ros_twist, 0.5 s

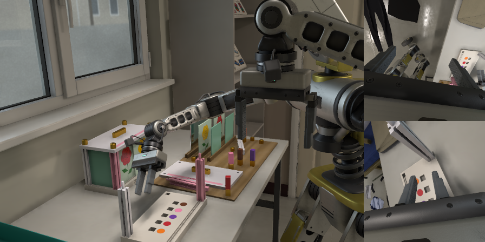R 572 -145 122, 35 62 -70, 60 -72 -34, 32. L 380 301 413, 0 0 -100, 71 -71 0, 110. Base. Camera 686 859 626, -23 -93 -28, -97 25 -4

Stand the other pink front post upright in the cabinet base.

right_twist: {linear: {x: -0.076, y: -0.079, z: -0.020}, angular: {x: 0.03, y: 0.63, z: -0.32}}
right_gripper: {position: 0.032}
left_twist: {linear: {x: 0.000, y: 0.000, z: 0.000}, angular: {x: 0.00, y: 0.00, z: 0.00}}
left_gripper: {position: 0.110}
cmd_vel: {linear: {x: 0.000, y: 0.000}, angular: {z: 0.000}}
